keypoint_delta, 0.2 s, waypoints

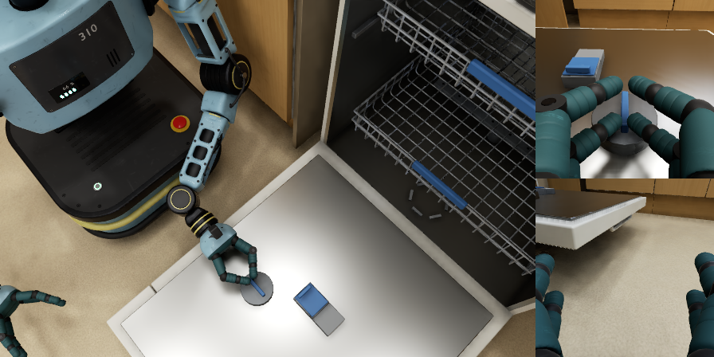R -554 1087 127, 87 7 -49, -48 -5 -87, 112, tips 19 -66 131, 19 66 131, -19 66 131, -19 -66 131. L -75 1017 220, 66 20 -73, -74 -1 -67, 4, tips 19 10 129, 19 -9 128, -19 -10 129, -19 10 129. Camera 1239, -3 91 41, 100 3 0

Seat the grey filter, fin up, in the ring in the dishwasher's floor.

R500500500500500500500500500 L500507501494501493508501506t500504502i500494502m500494503r500506503
